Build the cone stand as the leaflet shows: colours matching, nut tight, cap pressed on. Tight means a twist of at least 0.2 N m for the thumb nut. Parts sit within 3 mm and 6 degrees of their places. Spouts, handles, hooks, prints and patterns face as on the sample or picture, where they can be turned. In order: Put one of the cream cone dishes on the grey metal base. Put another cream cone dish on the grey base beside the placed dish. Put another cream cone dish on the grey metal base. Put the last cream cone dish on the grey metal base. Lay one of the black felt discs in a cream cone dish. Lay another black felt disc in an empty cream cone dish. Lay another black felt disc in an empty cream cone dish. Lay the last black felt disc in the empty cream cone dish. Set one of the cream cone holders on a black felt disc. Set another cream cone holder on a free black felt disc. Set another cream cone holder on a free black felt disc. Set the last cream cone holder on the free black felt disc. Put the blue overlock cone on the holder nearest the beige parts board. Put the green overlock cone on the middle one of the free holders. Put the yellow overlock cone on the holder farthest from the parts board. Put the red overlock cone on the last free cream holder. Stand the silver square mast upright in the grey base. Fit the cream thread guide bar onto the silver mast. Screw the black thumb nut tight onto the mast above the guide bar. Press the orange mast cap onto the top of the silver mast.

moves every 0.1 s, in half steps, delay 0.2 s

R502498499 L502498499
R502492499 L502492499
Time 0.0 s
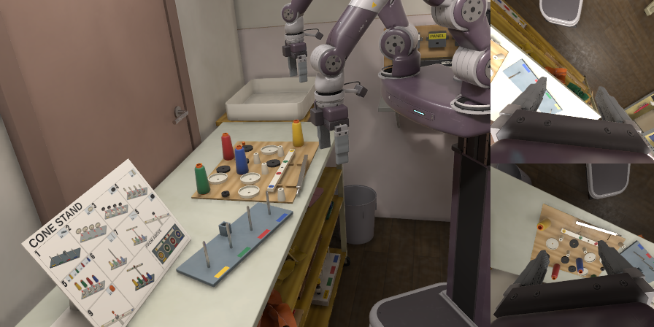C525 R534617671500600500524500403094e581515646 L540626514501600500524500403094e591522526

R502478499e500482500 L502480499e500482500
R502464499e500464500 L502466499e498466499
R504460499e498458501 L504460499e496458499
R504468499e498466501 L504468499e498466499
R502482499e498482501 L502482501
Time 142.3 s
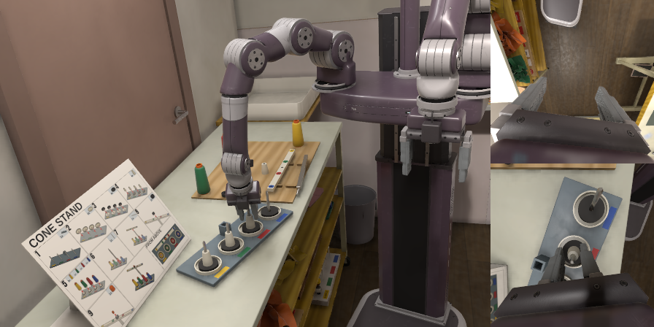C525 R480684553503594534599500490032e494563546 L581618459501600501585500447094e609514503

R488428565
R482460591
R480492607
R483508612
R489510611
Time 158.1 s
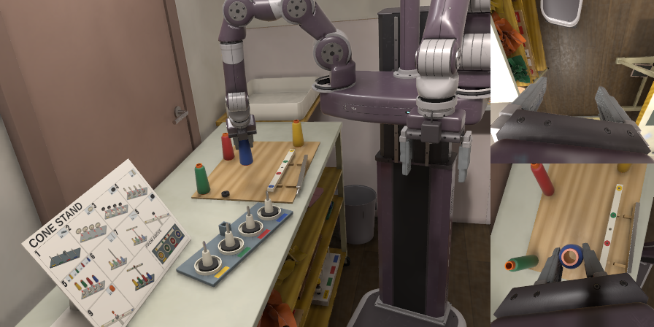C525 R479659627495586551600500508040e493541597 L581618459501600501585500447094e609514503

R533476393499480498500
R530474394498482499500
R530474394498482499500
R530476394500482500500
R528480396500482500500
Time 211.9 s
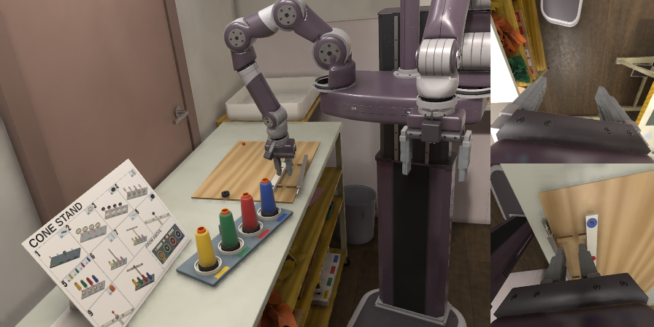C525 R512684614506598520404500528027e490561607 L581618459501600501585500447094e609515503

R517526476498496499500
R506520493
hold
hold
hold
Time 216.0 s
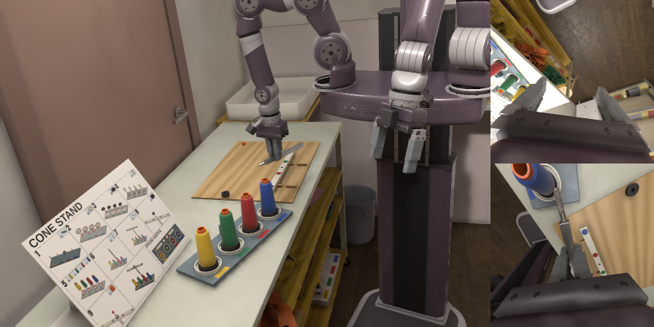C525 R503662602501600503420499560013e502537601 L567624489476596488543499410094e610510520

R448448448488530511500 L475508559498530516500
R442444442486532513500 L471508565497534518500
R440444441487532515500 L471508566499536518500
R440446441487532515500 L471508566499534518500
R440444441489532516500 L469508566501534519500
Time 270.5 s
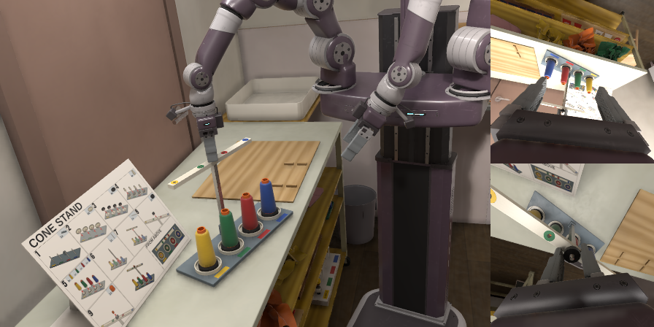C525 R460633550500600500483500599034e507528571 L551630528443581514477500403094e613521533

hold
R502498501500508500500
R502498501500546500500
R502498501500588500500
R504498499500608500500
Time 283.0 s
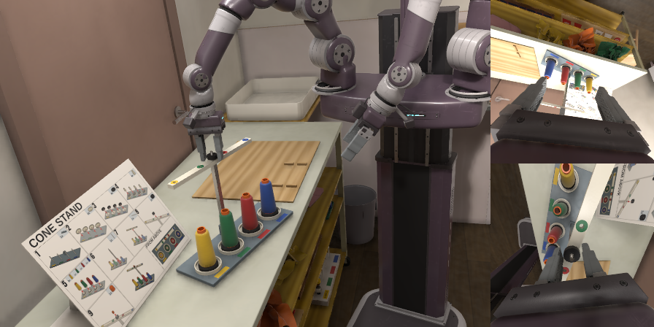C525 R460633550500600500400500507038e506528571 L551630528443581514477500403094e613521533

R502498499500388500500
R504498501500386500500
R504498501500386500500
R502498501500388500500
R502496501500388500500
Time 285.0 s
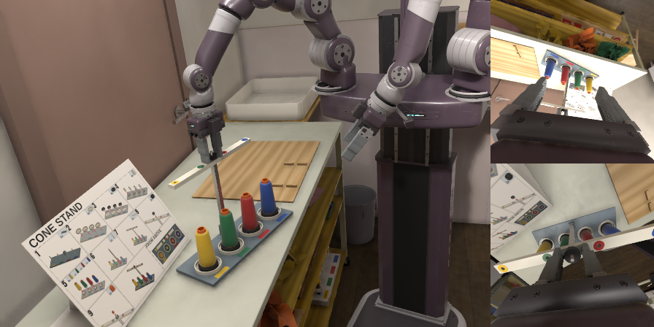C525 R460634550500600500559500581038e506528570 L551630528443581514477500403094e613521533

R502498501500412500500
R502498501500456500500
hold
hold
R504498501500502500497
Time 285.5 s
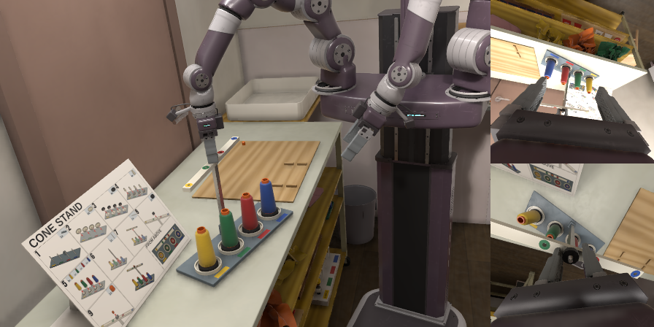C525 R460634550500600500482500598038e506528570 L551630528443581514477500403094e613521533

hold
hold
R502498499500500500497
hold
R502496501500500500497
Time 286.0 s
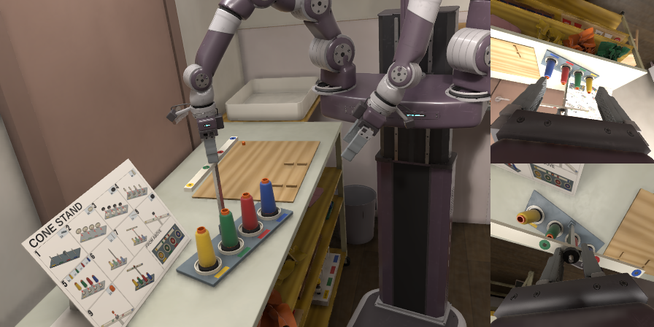C525 R460634550500600500483500598035e506528570 L551630528443581514477500403094e613521533

hold
R502498501499500502497
hold
hold
R504498501500522500500
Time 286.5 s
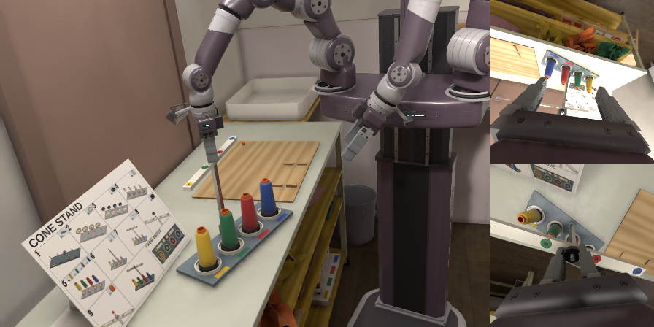C525 R460633550500600500483500598028e506528570 L551630528443581514477500403094e613521533

R504498501498564499500
R502498501498596499500
R502498501500606500500
R502498501500606500500
R504498501500604500500
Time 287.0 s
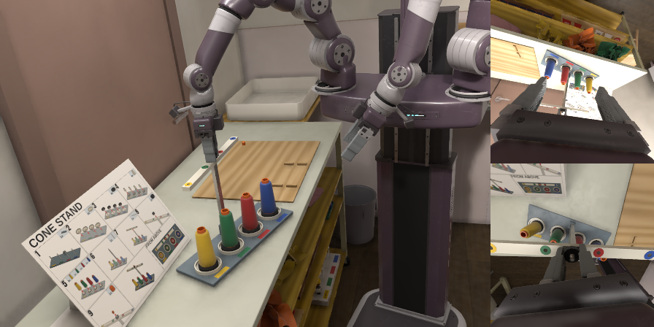C525 R460633550500600500522500597028e506528571 L551630528443581514477500403094e613521533

R504498501500606500500
R502498499502606501500
R502498501502606501500
R502498501499606502500
R502498501499606502500
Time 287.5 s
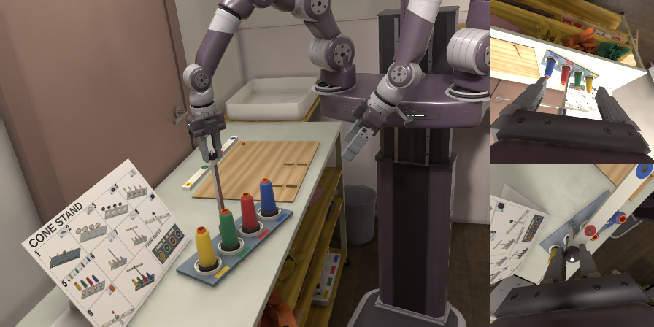C525 R460633550500600500593500536028e506528570 L551630528443581514477500403094e613521533

R504498501500606500500
R504498501500606500500
R504498501500606500500
R502498501500604500500
R502498501500604500500
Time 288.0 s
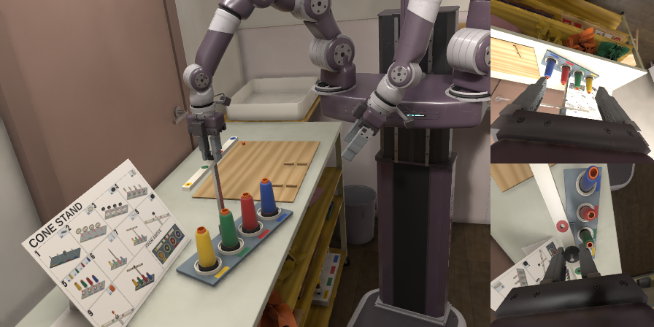C525 R460633550500600500582500443028e506528570 L551630528443581514477500403094e613521533

R502498501500606500500
R504498501502606501500
R504498501502606501500
R504498501499606502500
R502500501499606502500
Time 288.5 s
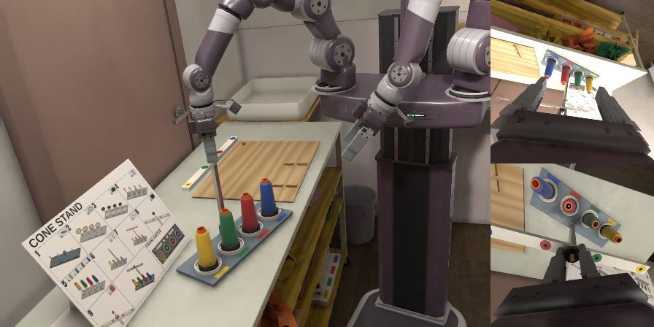C525 R460634550500600500500500400028e506528570 L551630528443581514477500403094e613521533

R502500501500606500500
R502500501500606500500
R502500501500606500500
R504500501500606500500
R504500501500606500500
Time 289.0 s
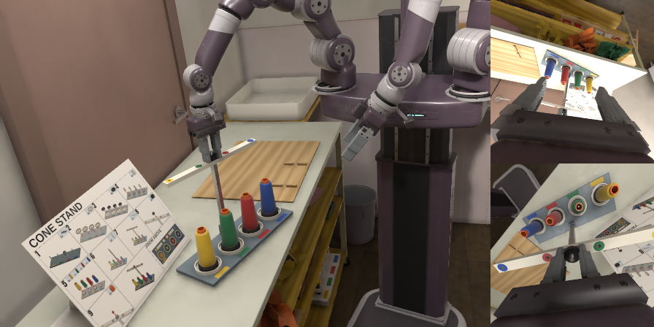C525 R460634550500600500417500444028e506528570 L551630528443581514477500403094e613521533

R504500501500604500500
R504500501500604500500
R504500501502582501500
R502500501502542501500
R502500501500512500500
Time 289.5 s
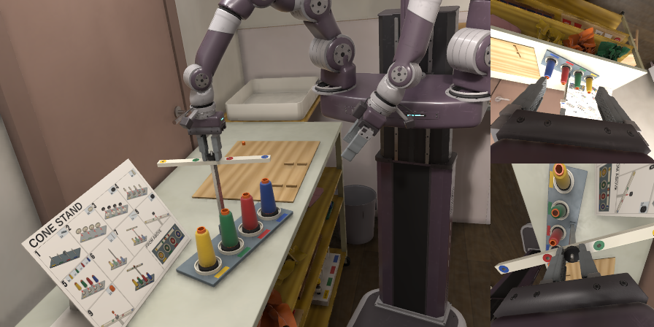C525 R460634550500600500407500537028e506528570 L551630528443581514477500403094e613521533

hold
hold
R504500501500532500494
R504500501500562500500
R502500501500548500500
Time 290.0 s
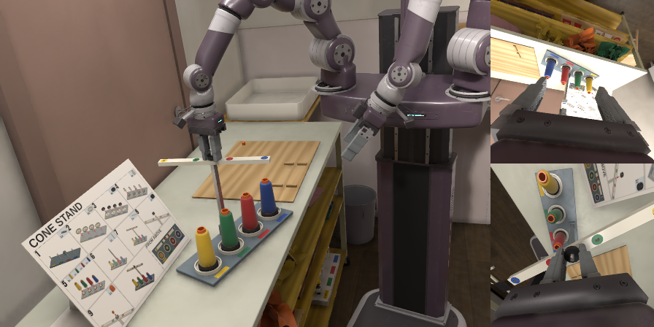C525 R460634550500600500415500553028e506528570 L551630528443581514477500403094e613521533

R502500501500520500500
hold
hold
hold
hold
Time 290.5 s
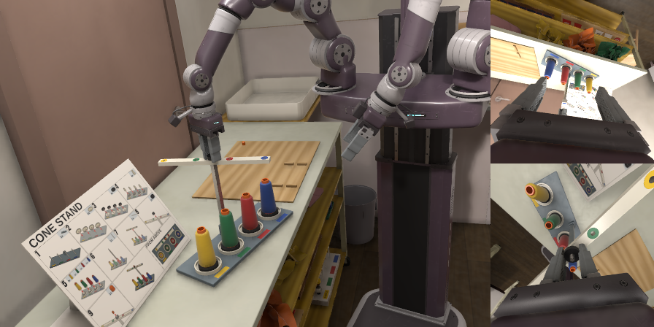C525 R460634550500600500435500576027e506528570 L551630528443581514477500403094e613521533

hold
R504500501500500500511
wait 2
R502500501
R502500501500494500500
R502500501500464500500
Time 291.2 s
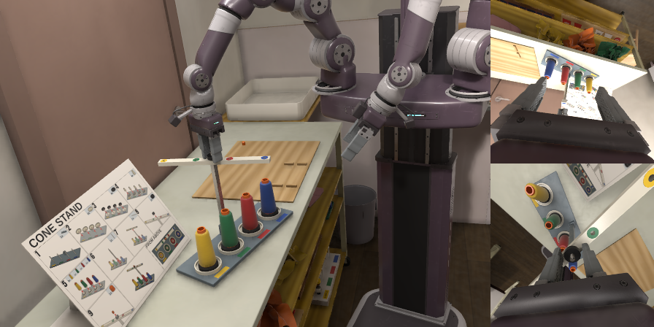C525 R460634550500600500435500576038e506528570 L551630528443581514477500403094e613521533

R502500501500430500500
R502500501500412500500
R502500501500408500500
R504500501500408500500
R504500499500414500500
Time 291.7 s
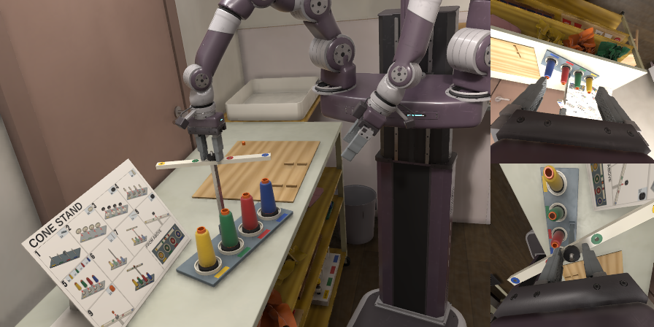C525 R460634550500600500406500535038e506528570 L551630528443581514477500403094e613521533

R502500499500446500500
R502500501500480500500
hold
R504500501500500500493
hold
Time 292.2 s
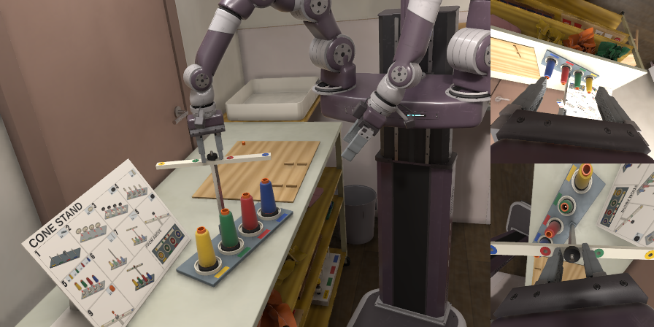C525 R460634550500600500401500486038e506528570 L551630528443581514477500403094e613521533

R504500501500502500493
hold
R502500501500500500493
hold
R502500501500506500500
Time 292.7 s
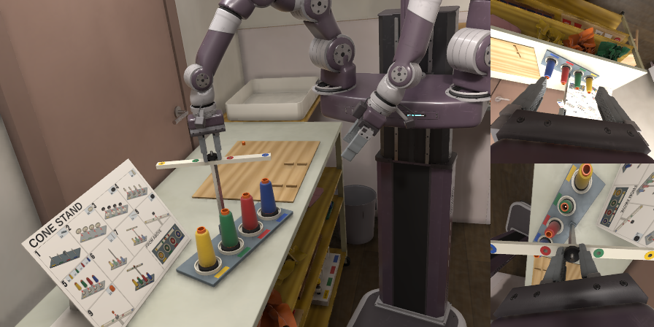C525 R460634550499600500401499486027e506528570 L551630528443581514477500403094e613521533

R502500501500536500500
R502500501500560500500
R502500501500546500500
R502500501500522500500
hold
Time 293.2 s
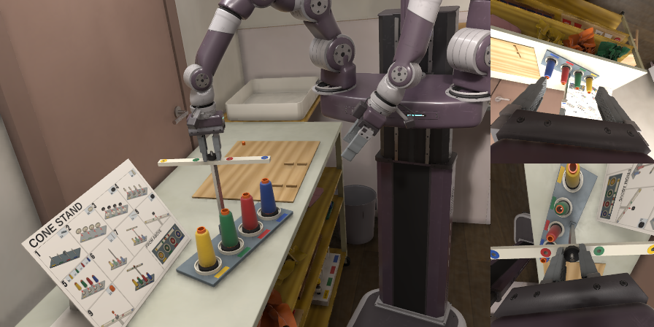C525 R460634550500600500401500510027e506528570 L551630528443581514477500403094e613521533

hold
hold
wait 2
R502500501500494500500
R502500501500486500513
R502500501500488500500
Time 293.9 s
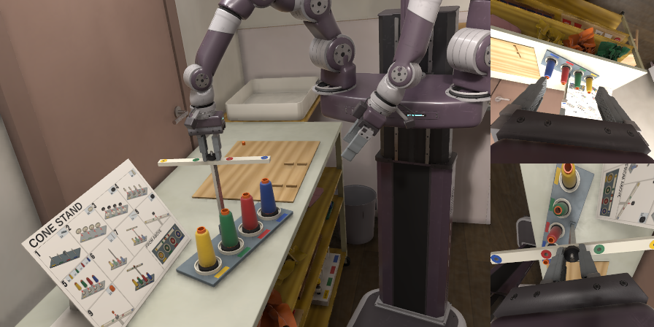C525 R460634550500600500401500513027e506528570 L551630528443581514477500403094e613521533

hold
hold
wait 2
L483502501501506504492
L457508504502514507500e455514481
L429514507504522509492e432526470
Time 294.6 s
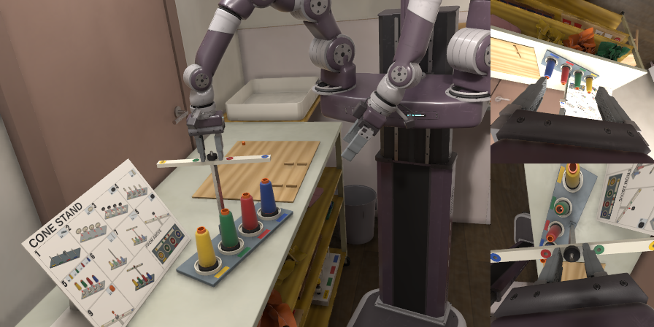C525 R460634550500600500400500506040e506528570 L551630528443581514477500403094e613521533

L407516507504530514500
L396516508506534516492
R504500501500500500492 L393516509508534517500
R504500501 L393516511510534517492
R502500501500500500492 L395514512510532517500
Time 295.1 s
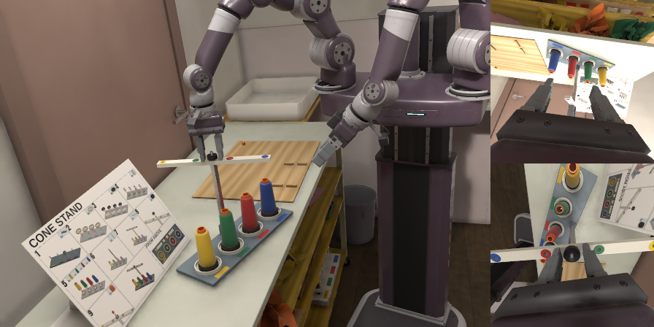C525 R460634550500600500400500507040e505527570 L531634530440574529456500410071e596529525

L398510516507526512492
R502500501500500500492 L404506523504516507500
L425500522503506505492
L449498519
L474496509499500502492
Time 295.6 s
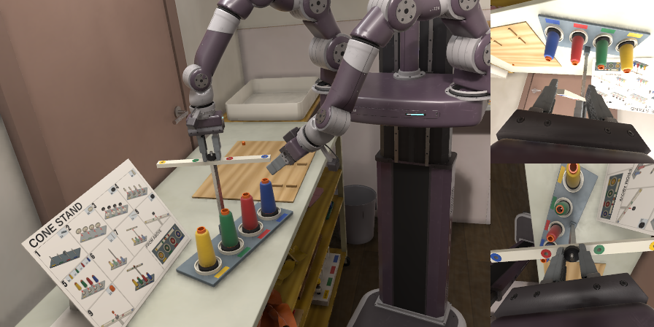C525 R460634550501600500400501506027e505527570 L503638534443565549435500424055e577545520

hold
Re512504501 L489498501499496504492
hold
R508500500499500502500 L489498503499496502492
hold
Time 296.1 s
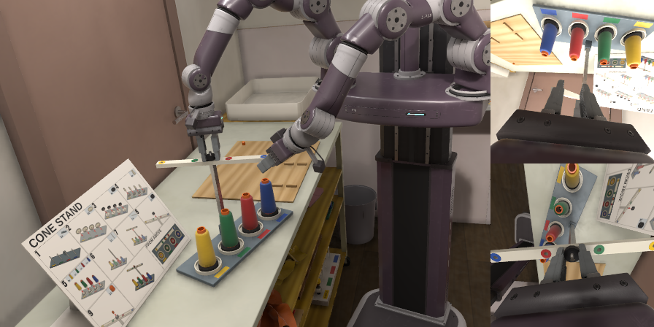C525 R460634550501600500400501507027e505528570 L498638536443565551433500426032e574548521

L483498501499494502492
hold
L479498502499494504492
hold
L477500502497492503495
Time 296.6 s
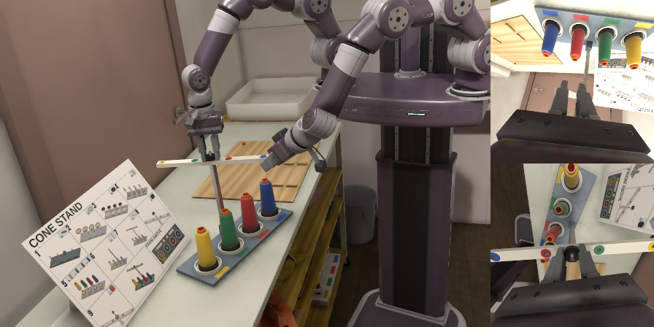C525 R460634550501600500400501508027e505529570 L499638536444565552433501426020e574548520

hold
L475500501499492504497
hold
L473498501497492503497
hold
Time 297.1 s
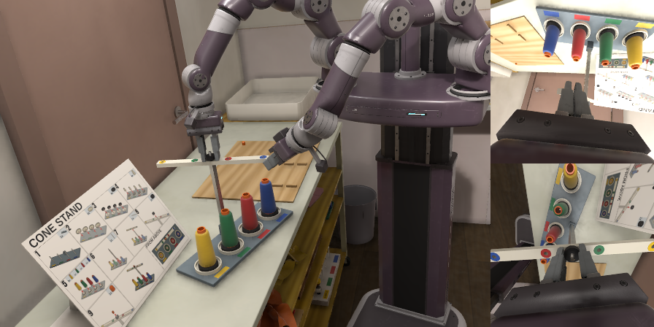C525 R459633550500600500400500509027e505529570 L500638536444564553432501427006e574548520

hold
hold
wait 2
L488498497
L502498494
L502504499
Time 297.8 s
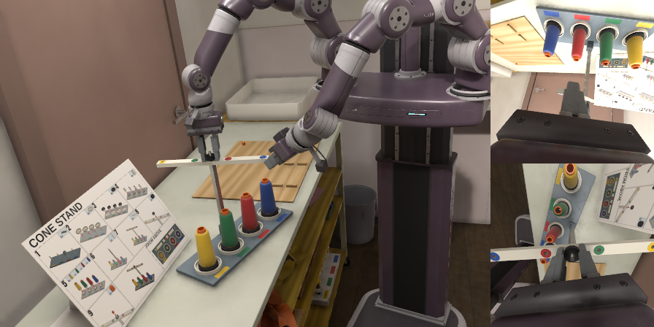C525 R459633550500600500400500509027e505529570 L500638536445564553432501427000e574548520

L496502501
R506500502 L484500514500498500500
L480498527
L489498532
L501498532
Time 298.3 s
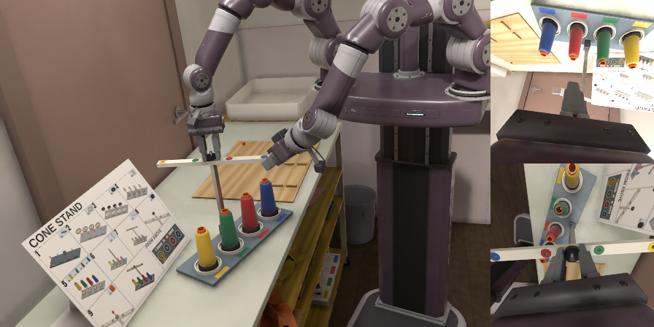C525 R460633550499600500400499507027e506528571 L497639536442564550434500425000e574548522

L507498533
L507498533
L507498535
L505498535
Re496506499 L505498535e493494517
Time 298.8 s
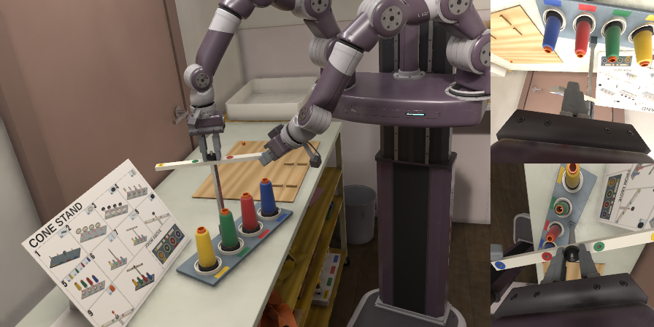C525 R460634550499600500400499506027e506527571 L496639544442564550435500424000e574548526

L506498531
L505498520
hold
L505498504
hold
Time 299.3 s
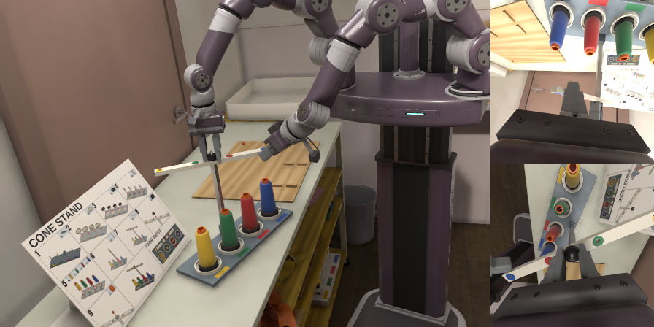C525 R460634550499600500400499506027e506528571 L496639551442565549435499424000e573547530

L505498505
L501498519
L498498535
L496498545
L493498548
L488498549
L486498550502502501500
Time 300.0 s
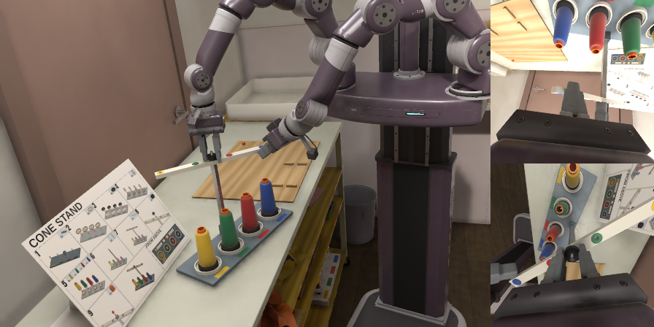C525 R460634550499600500400499506027e506528571 L495639557442565549435499424000e573547534

L482498547
L479496544
L478496540
L480496534
L488498521
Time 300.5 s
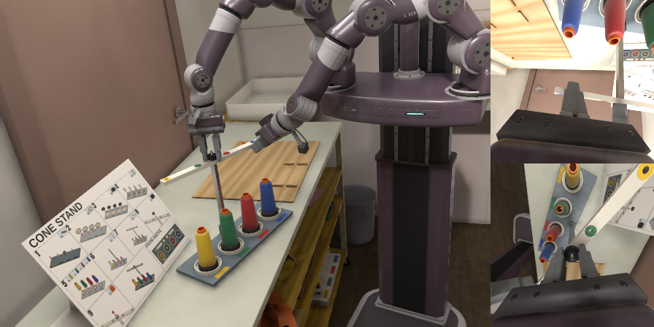C525 R460634550499600500400499506027e506528571 L490639568442565550435500424000e570549540

hold
hold
hold
R504500499501518498500
R504500499501530498500
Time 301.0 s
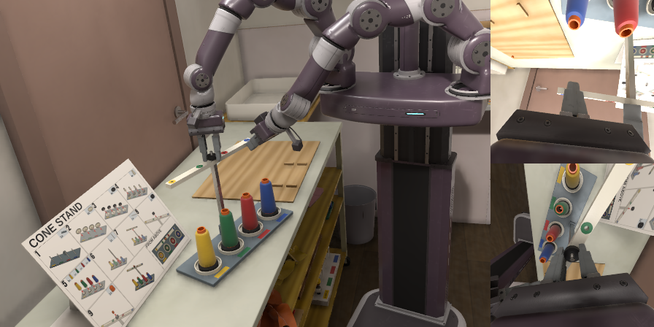C525 R460634550499600500400499506027e506528571 L487639572442564550435500424000e569550543

R504500501501524498500 L499498502
hold
hold
hold
R504500499500524500500
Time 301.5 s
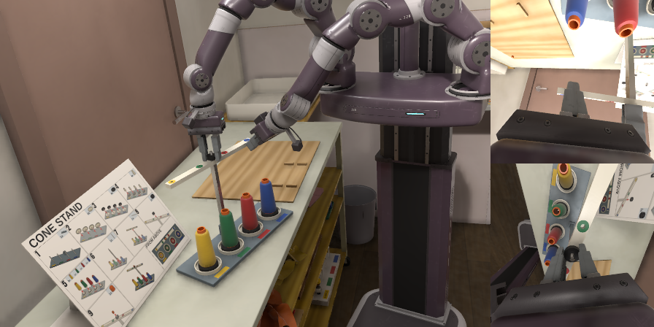C525 R460634550500600500402500520027e506528571 L487639572442564550435500424000e569551543

R504500499500542500500
R504500499500534500500
hold
hold
hold
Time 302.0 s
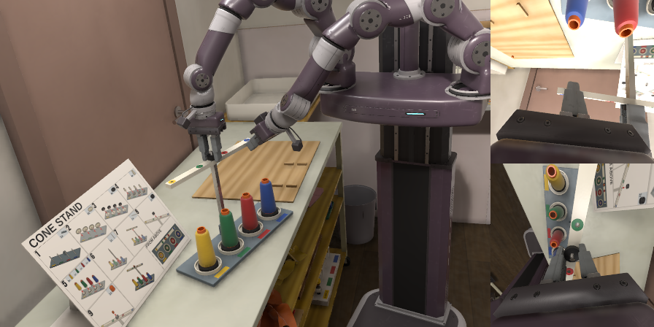C525 R460634550499600500408500539027e506528570 L487639572442564550435500424000e569551543

R504500501500524500500
R504500501500542500500
R504500499500534500500
hold
hold
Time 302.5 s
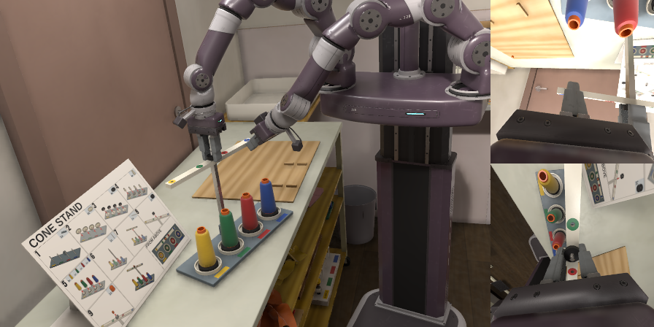C525 R460634550499600500416500554027e506528570 L487639572442564550435500424000e569551543

hold
R502500501500526500500
R502500501500544500500
R504500501500534500500
hold
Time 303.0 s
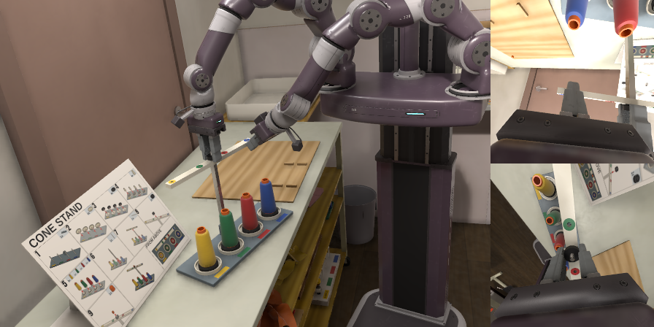C525 R460634550500600500424500565027e506528570 L487639572442564550435500424000e569550543

hold
R502500499500504500490
hold
R504500499500506500500
R504500501500518500500
R504500501500530500500
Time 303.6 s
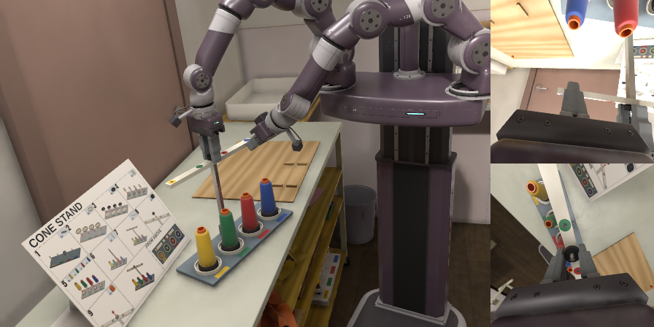C525 R460634550500600500430500572027e506528570 L487639572442564550435500424000e569551543

R502500501500524500500
hold
hold
R504500499500504500512
hold
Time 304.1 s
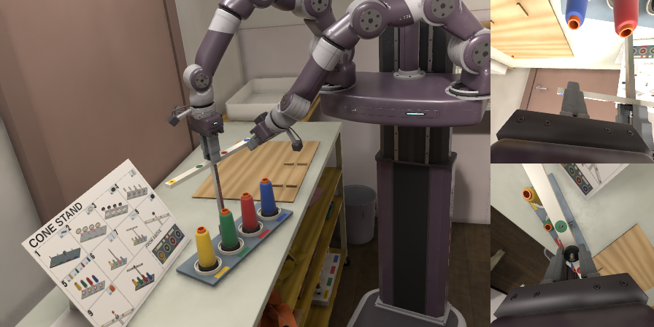C525 R460634550500600500441500580027e506528570 L487639572442564550435500424000e569551543

hold
hold
R501496502500494500500
R501496502500458500500
R502496501500422500500
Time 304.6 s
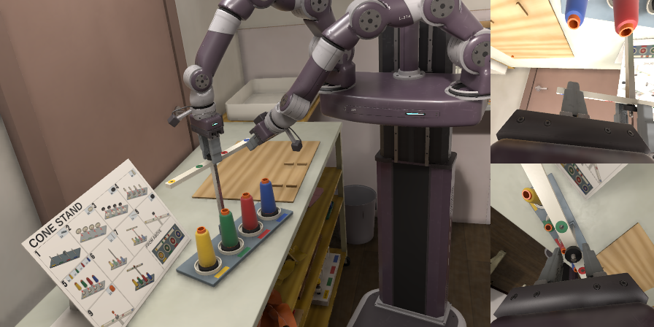C525 R460634550500600500441500581039e506528570 L487639572442564550435500424000e569551543

R504498501500404500500
R504498501500400500500
R504496501498400499500
R504496501498400499500
R504498501500400500500
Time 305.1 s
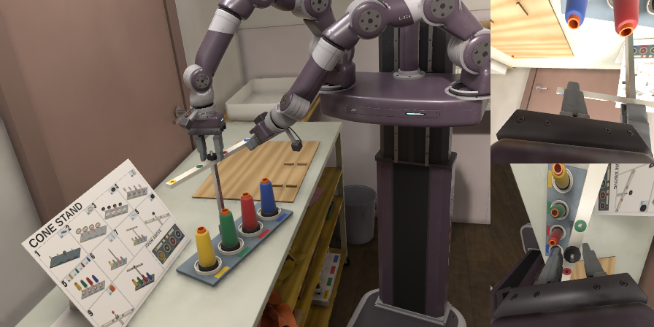C525 R460634550500600500402500520041e506528570 L487639572442564550435500424000e569551543

R502498501500400500500
R502498501500400500500
R502498501500400500500
R504496501500398500500
R504496501500406500500
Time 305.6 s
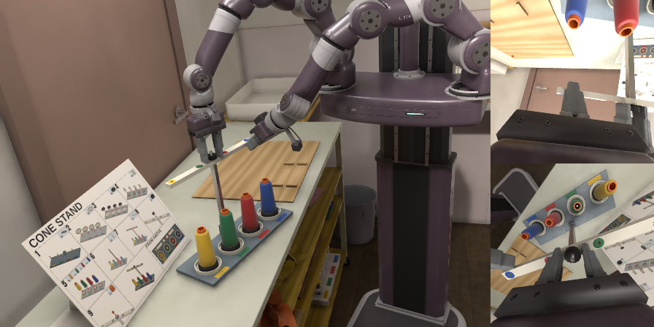C525 R460634550500600500425500434039e506528570 L487639572442564550435500424000e569551543

R502496501500442500500
R502498501500478500500
hold
R504498501500500500492
hold
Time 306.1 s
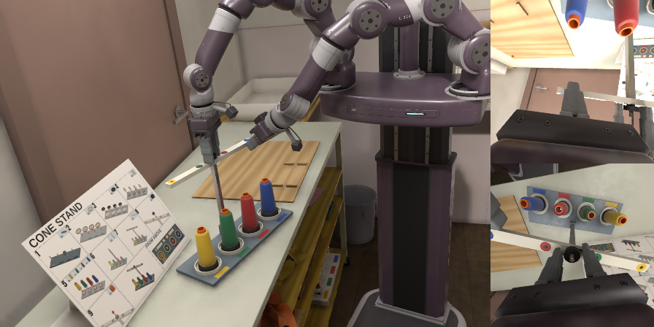C525 R460633550500600500471500404039e506527570 L487639572442564550435500424000e569551543

hold
R502498501500500500492
hold
hold
R502498501500506500500
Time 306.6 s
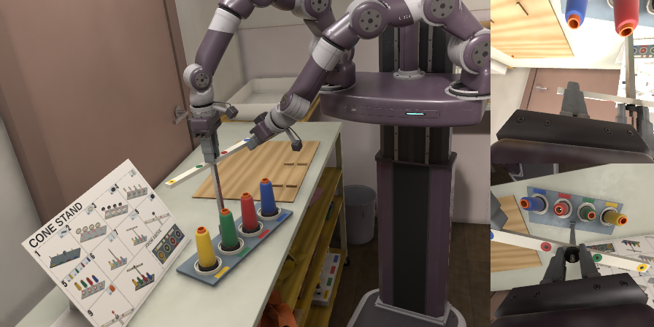C525 R460633550500600500471500404028e506527570 L487639572442564550435500424000e569551543

R502498501500534500492
R504498501500558500500
R504498501499548502500
hold
hold
hold
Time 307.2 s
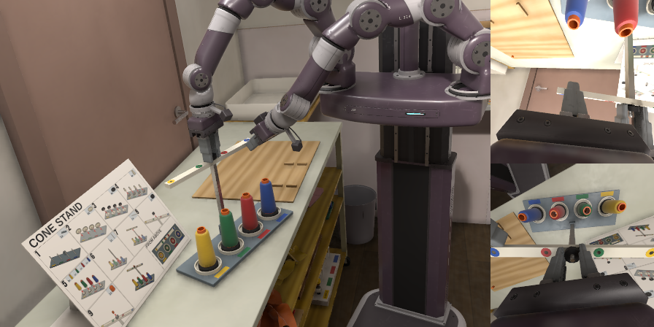C525 R460633550500600500446500416028e506527570 L487639572442564550435500424000e569550543

R502498501500536500500
R502498501500564500500
R504498501500550500500
hold
hold
